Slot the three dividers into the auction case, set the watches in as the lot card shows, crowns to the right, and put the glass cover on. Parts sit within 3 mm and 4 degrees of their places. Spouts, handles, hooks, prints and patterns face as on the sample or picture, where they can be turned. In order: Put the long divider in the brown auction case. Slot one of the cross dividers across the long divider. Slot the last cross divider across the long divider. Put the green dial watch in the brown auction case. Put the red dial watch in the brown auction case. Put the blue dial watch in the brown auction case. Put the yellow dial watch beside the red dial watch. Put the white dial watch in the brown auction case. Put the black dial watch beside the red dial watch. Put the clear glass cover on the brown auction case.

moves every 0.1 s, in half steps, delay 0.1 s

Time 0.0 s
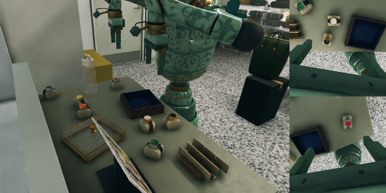C529 R461571499500600499466501594110e446509570 L508573426501600500465501594110e573534400

hold
B501504505
B503516518
R502500496 B506530534
B508540547
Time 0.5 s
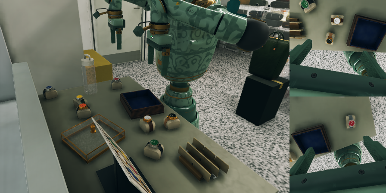C529 R463571492500600499463501593110e446509565 L512572421501600499462502593110e576534398

B508544551
B507543549
L502496506 B506535539
R501498504 B504521524
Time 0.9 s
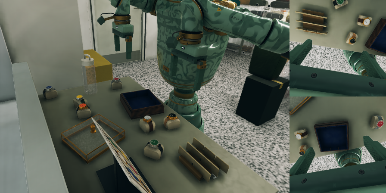C529 R476571459500600500450500586110e447509530 L534573396501600500449500586110e600534384

hold
hold
hold
hold
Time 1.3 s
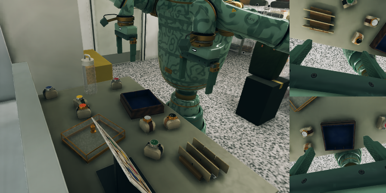C529 R478571454500600499447501585110e449509520 L539573393501600500447501585110e608534381

hold
hold
hold
hold
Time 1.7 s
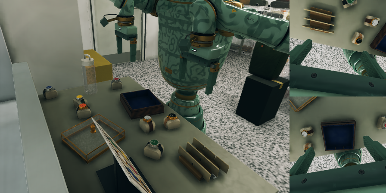C529 R478571454500600499447501585110e449509520 L539573392501600500447501585110e608534381

hold
R494504515 L509514492500506500460
R485512536500502500500 L517528483500516500460
R477520560500506500500 L523538478500532500460
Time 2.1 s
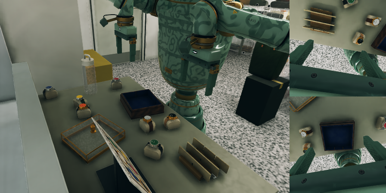C529 R477571456500600499447501585110e448509521 L540575391501600500450501586089e609533381

R468528578500510500500 L528544474498546501474
R463532587500512500500 L530546473498554501500
R463532590502512499500 L528546471498558501500
R463534590503512500500 L528546471498558501500
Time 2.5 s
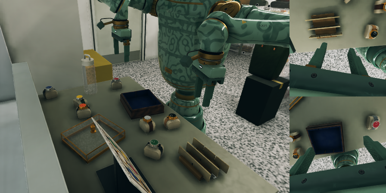C529 R470578473500600499454501589110e442512536 L546585385501600500482501598048e617527385

R463534590501514502500 L528548471500558500500
R463534587500514500500 L528546474500558500500
R463536587502512499500 L528546471498558501500
R463538587503512500500 L528548471498558501500
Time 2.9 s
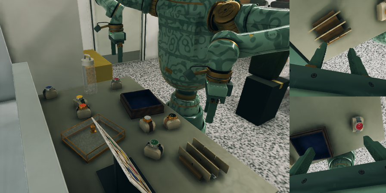C529 R462586492500600499463501593110e438516557 L552596379501600500526500597048e621523388

R465536586501514502500 L527548473498558501500
R467534579500512500500 L527546473498558501500
R471530571502508499500 L528546474498556501500
R478522552503506500500 L528548474500554500500
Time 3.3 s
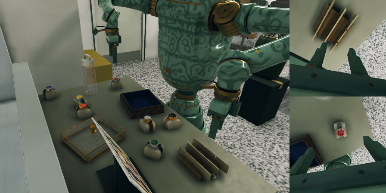C529 R454594510500600499471501596110e441521578 L558606373500600500564500577048e622522389

R487514531 L525550474500550500500
R494506515 L519542479498534501500
L514530489498516501500
L508514494
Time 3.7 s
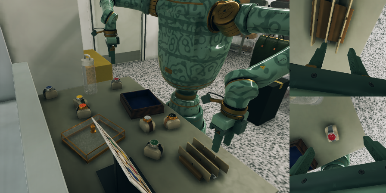C529 R452596516500600500473500596110e443523586 L563616368500600500584500554048e622523388

hold
hold
hold
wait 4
L493506516500502500466
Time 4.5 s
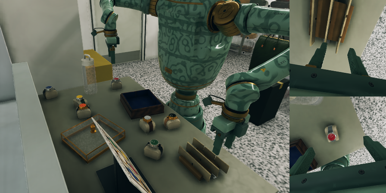C529 R452596516500600500473500596110e443523586 L564617368500600500584500554048e622524388

L486514533
R500500500 L480532545
L477546548499500498500
L483548532
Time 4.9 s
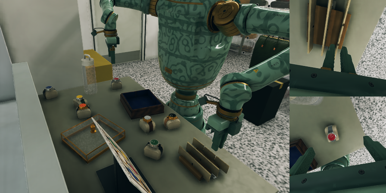C529 R452596516500600500473500596110e443523586 L561621373500600500585500553014e620526387

L495542512
L500532503
L500522500
L500512500
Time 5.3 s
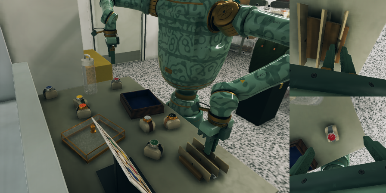C529 R452596516500600500473500596110e443523586 L559630378500600500585500553014e617533385

hold
hold
hold
L501498502500500500486
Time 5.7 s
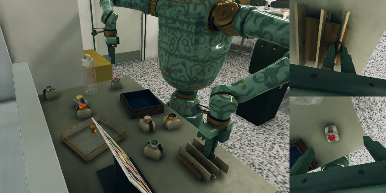C529 R452596516500600500473500596110e443523586 L559632378500600499585500553014e616534385

hold
hold
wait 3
L502480499
L501458502
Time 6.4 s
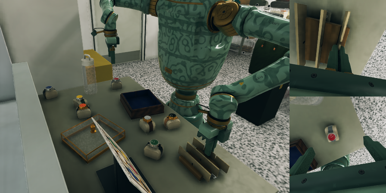C529 R452596516500600500473500596110e443523586 L559632378500600499585500553003e617534385

L500430503
L494412508500502500500
L477408522
L457422538502504499500
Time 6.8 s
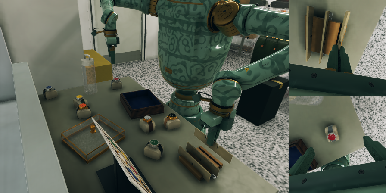C529 R452596516500600500473500596110e443523586 L558618378500600499585501552003e620526387

L438446554502506499500
L426470564500506500500
L421488568500504500500
L419494572500504500500e419574471
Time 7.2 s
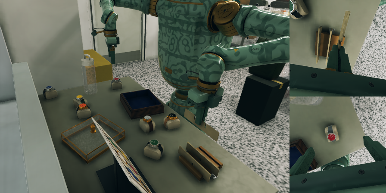C529 R452596516500600500473500596110e443523586 L546606389500600499587500550003e615532384

L422496572500506500500
L425496575500506500500
L430500579501504502500
L433500582501504502500
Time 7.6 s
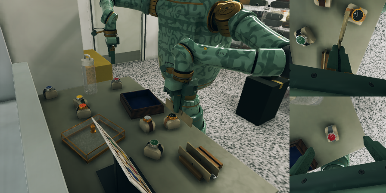C529 R452596516500600500473500596110e443523586 L529605405500600499588500547003e596547379

L438502585500506500500
L443502588500506500500
L447504590
L451504592501504502500
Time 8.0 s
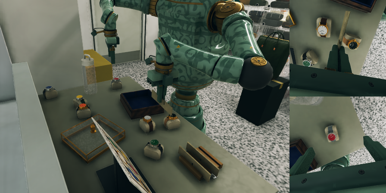C529 R452596516500600500473500596110e443523586 L515606423500600500590500543003e572556380

L455504597501506502500e397522539
L458506597e400522546
L460512596500504500500e407520554
L461518594500504500500e415522560
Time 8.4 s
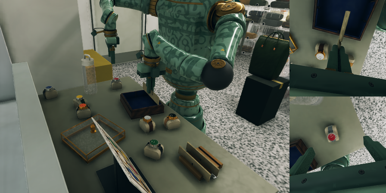C529 R452596516500600500473500596110e443523586 L505607444500600500591500541003e550560388

L467532579501504502500
L476544562
L487542534
L496534514
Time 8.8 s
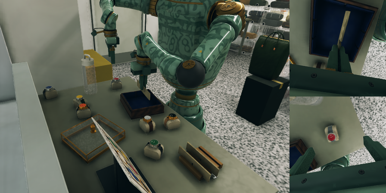C529 R452596516500600500473500596110e443523586 L497614461500600500592500538003e536567401

L500518503
L500506500
hold
hold
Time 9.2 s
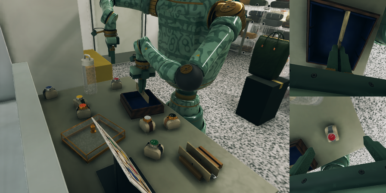C529 R452596516500600500473500596110e443523586 L497619463499600500592500538003e536570403

L499506498502500499500
L497514500
L497520500
L498522501
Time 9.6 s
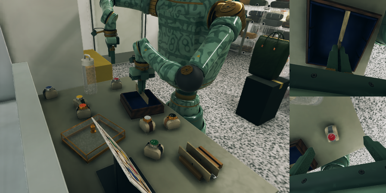C529 R452596516500600500473500596110e443523586 L496620463500600501592499538003e537571403

L501522502
L501522502e510520510
L500522500e510520510
L500522500e509518508
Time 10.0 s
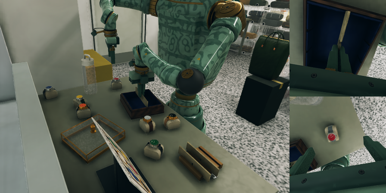C529 R452596516500600500473500596110e443523586 L496625463500600501592499538003e539575405

L500524500
L500524500
L502522499
L502518499
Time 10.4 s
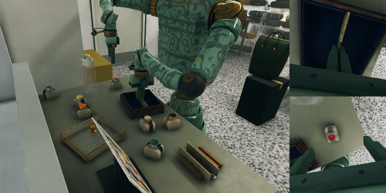C529 R452596516500600500473500596110e443523586 L496630463500600501592499538003e541578406

L500510500
hold
hold
hold
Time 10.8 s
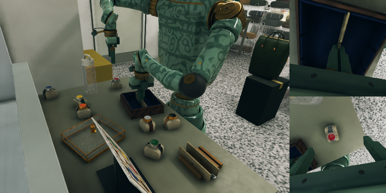C529 R452596516500600500473500596110e443523586 L496632463500600501592500538003e541579407

L502506499500500500510
L502502499
hold
hold
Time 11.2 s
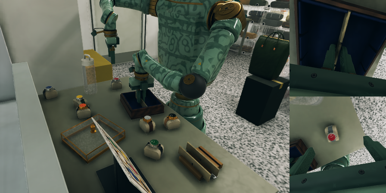C529 R452596516500600500473500596110e443523586 L496632463500600501592499538013e541580407

hold
hold
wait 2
L500480500500500500534
L502458499
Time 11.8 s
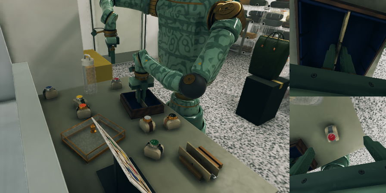C529 R452596516500600500473500596110e443523586 L496632463500600501592499538013e541579407

L508434491
L518418478499498498500
L530424455e514444447
L542442432502496499500e547456441
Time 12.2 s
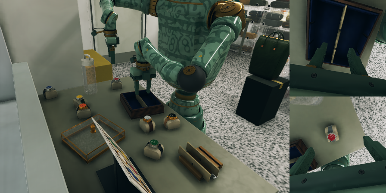C529 R452596516500600500473500596110e443523586 L498617460500600501592500539047e538570401

L551466417502494499500e576470438
L554486411e592480445
L555494410499496498500e603484451
L557496409499494498500
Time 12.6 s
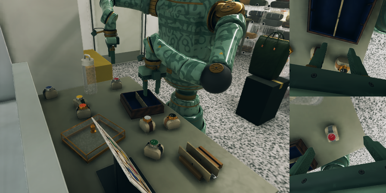C529 R452596516500600500473500596110e443523586 L509610442500600501591499542047e553563388

L555500410500494500500
L554500409500496500500
L554500409499496498500
L555500410499494498500
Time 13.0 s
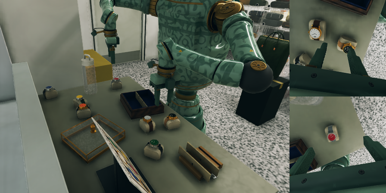C529 R452596516500600500473500596110e443523586 L521610422500600501589499545047e577558381

L554502411498494501500
L554504411498494501500
L554504409500496500500
L554504409500496500500
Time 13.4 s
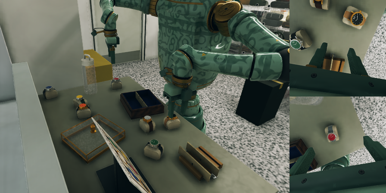C529 R452596516500600500473500596110e443523586 L533611402500600500587500549047e598548380

L553504410500494500500
L554506409
L553506410498496501500
L554508411498496501500
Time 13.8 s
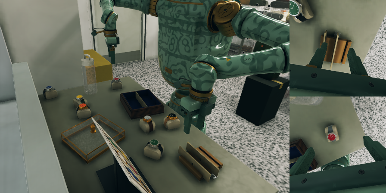C529 R452596516500600500473500596110e443523586 L544612382500600501586499551047e612536383

L551512417498496501500
L544516427
L529518453
L515520474
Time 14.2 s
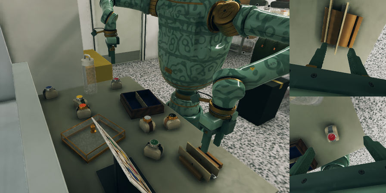C529 R452596516500600500473500596110e443523586 L554615365500600500585500553047e617530385

L507512489
L503504497499498498500
hold
L498498501500500500500
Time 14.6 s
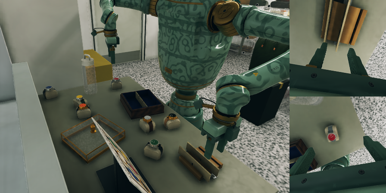C529 R452596516500600500473500596110e443523586 L556617363500600500584500554047e617531385

hold
hold
L491506518500500500466
L481516537
L472532551500502500500
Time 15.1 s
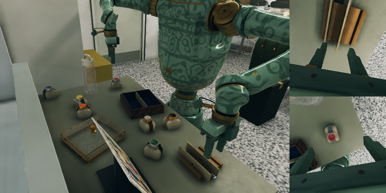C529 R452596516500600500473500596110e443523586 L555618364500600500584500554047e617531385

L470544558
L479548541
L490544516500500500500
L498536504
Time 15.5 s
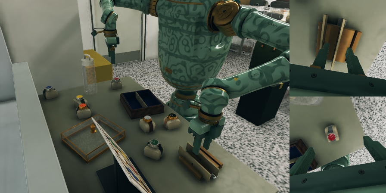C529 R452596516500600500473500596110e443523586 L549626374500600500585500553023e613538383

L500524500
L500512500
hold
hold
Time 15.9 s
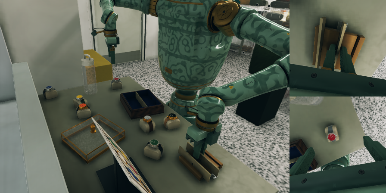C529 R452596516500600500473500596110e443523586 L549632375500600500585500553013e611541383

hold
L501500502500500500487
hold
hold
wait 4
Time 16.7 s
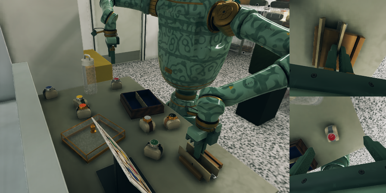C529 R452596516500600500473500596110e443523586 L549632375500600500585500553004e611541383

hold
hold
hold
L500480500
L500456500
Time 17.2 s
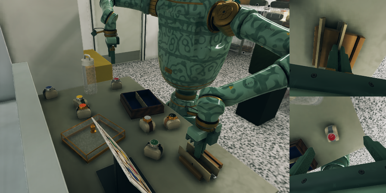C529 R452596516500600500473500596110e443523586 L549632375500600500585500553003e611541383

L500428503500498500500
L496410511502494499500
L484410531502484499500
L470422551502474499500
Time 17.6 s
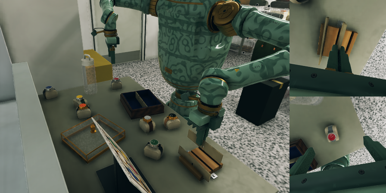C529 R452596516500600500473500596110e443523586 L548616377500600500583500556003e614535384

L455446571502466499500
L446472586502462499500
L445490590500462500500
L443494591500462500500e425556484
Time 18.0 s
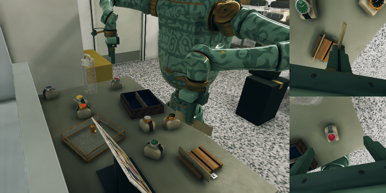C529 R452596516500600500473500596110e443523586 L538606392501600500566500575003e610538382

L443498591502460499500
L443498591502460499500
L443500591500460500500
L443500591500458500500
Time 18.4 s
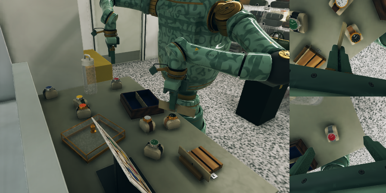C529 R452596516500600500473500596110e443523586 L526606412501600500541499591003e592550379

L443500591500458500500
L443502588500460500500
L443504588500460500500
L445504590501460502500
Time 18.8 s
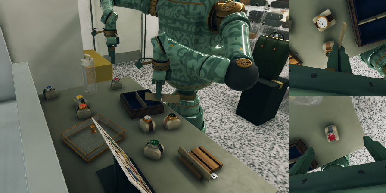C529 R452596516500600500473500596110e443523586 L513607432501600500512500599003e567557382

L445504590501460502500e395512543
L442506590501458502500e398512553
L443510588501460502500e406508559
L446516586501462502500e417510563
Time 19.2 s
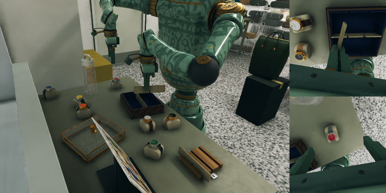C529 R452596516500600500473500596110e443523586 L500608452501600500482500598003e543559391

L453532575501468502500e440524563
L463546559501478502500e465536555
L478544533501488502500
L492534512
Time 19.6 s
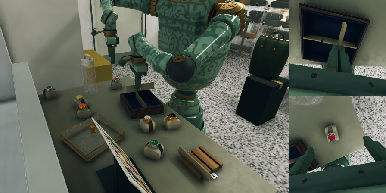C529 R452596516500600500473500596110e443523586 L491616467501600500463501593003e529563404

L498518501
L500506500
hold
hold
L502508499
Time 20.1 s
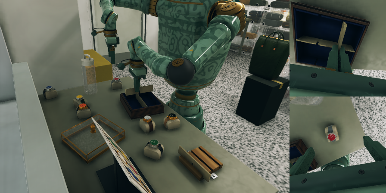C529 R452596516500600500473500596110e443523586 L490619467501600500462500592003e529567407

L502518499
L503522500
L501522502501498502500
L501522502
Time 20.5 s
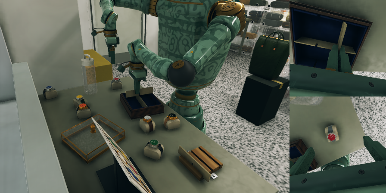C529 R452596516500600500473500596110e443523586 L491623467501600500462500592003e530569407

L500522500
L500524500
L501524502
L501522502
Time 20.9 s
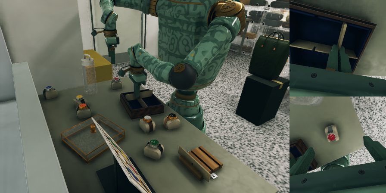C529 R452596516500600500473500596110e443523586 L491627467500600501461500592003e532572408

L501522502
L501522502
L501520502e511518507
hold
